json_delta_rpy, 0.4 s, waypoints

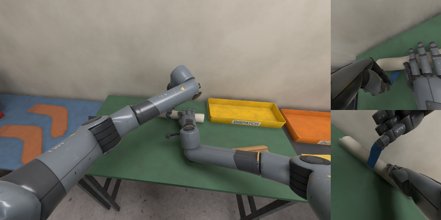R 639 -47 -15, 35 -2 -94, 93 -6 35, 27, tips 54 104 74, 33 143 97, 6 153 101, -22 144 98. L 631 45 87, -42 5 -91, -77 -54 33, 0, tips 14 -39 124, 24 -48 124, 6 -45 65, -13 -42 58. Base. Camera 130 8 606, 71 7 -70, 10 -100 0

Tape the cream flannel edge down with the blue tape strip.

{"right": {"position": {"x": 0.7, "y": -2.2, "z": -5.0}, "rotation": {"roll": -0.4, "pitch": 1.0, "yaw": -0.4}, "thumb": {"thumb_x": -1.1, "thumb_y": -0.1, "thumb_z": 0.7}, "index": {"index_x": -0.4, "index_y": 0.1, "index_z": -0.1}, "middle": {"middle_x": 0.0, "middle_y": -0.7, "middle_z": 0.7}, "ring": {"ring_x": 0.3, "ring_y": -0.4, "ring_z": 0.7}}, "left": {"position": {"x": 26.2, "y": -1.8, "z": -1.0}, "rotation": {"roll": -0.4, "pitch": -2.8, "yaw": 0.3}, "thumb": {"thumb_x": 4.1, "thumb_y": -9.4, "thumb_z": -3.2}, "index": {"index_x": -0.8, "index_y": 7.2, "index_z": -3.2}, "middle": {"middle_x": 0.0, "middle_y": -0.1, "middle_z": 0.0}, "ring": {"ring_x": 0.2, "ring_y": 0.7, "ring_z": 0.1}}}
